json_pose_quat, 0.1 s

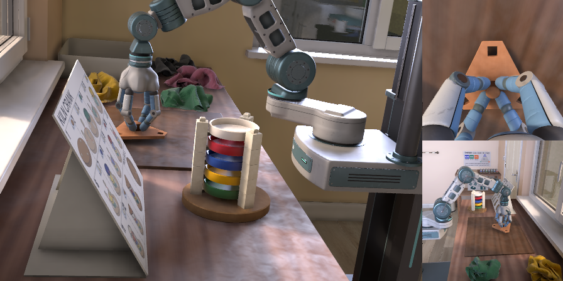R 606 -52 47, 0 0 -100, -84 55 0, 19, tips 0 -19 157, 20 0 157, 0 19 157, -18 0 157. Camera 650 1476 509, -15 -94 -31, -99 13 9
{"arm": {"position": [0.606, -0.052, 0.047], "rotation": [0.001, 0.475, -0.880, 0.001], "gripper": 0.019, "thumb": [0.000, -0.019, 0.157], "index": [0.020, 0.000, 0.157], "middle": [0.000, 0.019, 0.157], "ring": [-0.018, 0.000, 0.157]}}

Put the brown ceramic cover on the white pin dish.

{"arm": {"position": [0.603, -0.045, 0.081], "rotation": [0.001, 0.471, -0.882, 0.001], "gripper": 0.004, "thumb": [0.000, -0.006, 0.150], "index": [0.000, 0.000, 0.146], "middle": [0.000, -0.001, 0.146], "ring": [0.002, 0.000, 0.146]}}
